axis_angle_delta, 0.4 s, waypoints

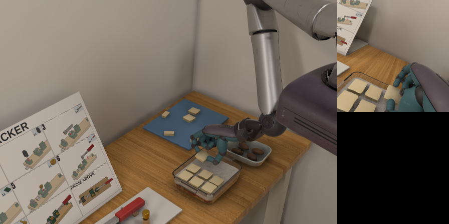R 363 162 60, 19 37 -91, 94 19 28, 15, tips 17 25 106, 17 67 108, 6 43 69, -10 41 61, -21 40 55. Camera -406 953 935, 63 -54 -55, -64 -77 3

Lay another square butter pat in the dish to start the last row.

position: 0.0 0.0 -0.9; rotation: 0.91 0.11 0.39 0.2; gripper: 1.3; thumb: 0.0 0.1 -0.1; index: 0.0 -0.2 -0.1; middle: 0.0 0.0 0.0; ring: 0.0 -0.1 0.1; little: 0.0 0.0 0.0
